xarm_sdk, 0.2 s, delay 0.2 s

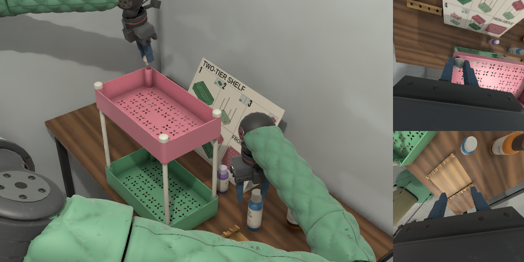R 699 -109 948, 0 0 -100, 91 -42 0, 55. L 725 388 1135, 22 -1 -98, -5 -100 0, 22. Base. Camera -27 -769 1879, 51 62 -60, 78 -63 0
right.set_servo_cartesian([698.8, -109.0, 947.6, 179.8, 0.0, 65.3])
right.set_gripper_position(421)
left.set_servo_cartesian([725.1, 387.6, 1135.5, 179.8, -12.7, -3.1])
left.set_gripper_position(172)
base.move(0.0, 0.0, 0.0)

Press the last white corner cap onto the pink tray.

right.set_servo_cartesian([698.7, -109.3, 947.5, 179.8, 0.0, 65.3])
left.set_servo_cartesian([726.9, 387.0, 1127.9, 179.8, -12.7, -3.1])
left.set_gripper_position(0)
